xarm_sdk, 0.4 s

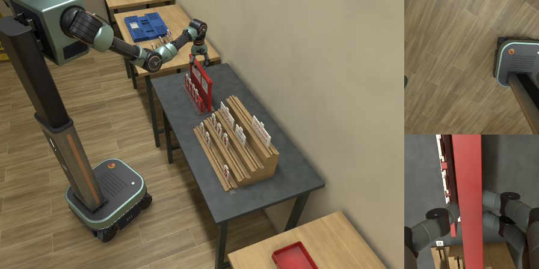R 619 -326 1038, 4 -1 -100, 88 -47 4, 18, tips 0 -19 144, 12 16 146, -12 16 146. L 417 478 1180, 0 0 -100, 0 -100 0, 126, tips 0 75 145, 12 -74 147, -12 -74 147. Base. Camera -477 -1292 1983, 53 46 -71, 65 -76 0
right.set_servo_cartesian([619.3, -326.3, 1037.7, 177.5, -0.7, 62.2])
right.set_gripper_position(119)
right.move_thumb(0.0, -18.5, 144.4)
right.move_index(11.5, 16.3, 146.1)
right.move_middle(-11.5, 16.2, 146.0)
left.set_servo_cartesian([417.3, 478.0, 1180.2, 179.9, 0.1, 0.0])
left.set_gripper_position(850)
left.move_thumb(0.0, 75.1, 145.5)
left.move_index(11.5, -74.1, 146.5)
left.move_middle(-11.5, -74.1, 146.5)
base.move(0.0, 0.0, 0.0)

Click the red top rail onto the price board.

right.set_servo_cartesian([615.0, -324.0, 1060.5, 177.4, -0.3, 62.2])
right.set_gripper_position(170)
right.move_thumb(0.0, -23.6, 144.4)
right.move_index(11.5, 22.7, 146.2)
right.move_middle(-11.5, 22.6, 146.2)
left.set_servo_cartesian([418.2, 477.8, 1179.6, 179.9, 0.1, 0.0])
base.move(-0.1, 0.0, 0.0)
